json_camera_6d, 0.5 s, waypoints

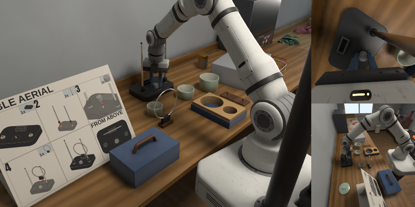R 2 -90 1309, 0 85 53, 98 11 -18, 27. Camera 652, 0 -85 -52
{"arm": {"position": [0.002, -0.090, 1.309], "rotation": [0.211, -0.514, 0.831, 0.978, 0.114, -0.177], "gripper": 0.027}}

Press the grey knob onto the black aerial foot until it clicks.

{"arm": {"position": [0.002, -0.084, 1.312], "rotation": [0.211, -0.515, 0.831, 0.978, 0.114, -0.177], "gripper": 0.000}}
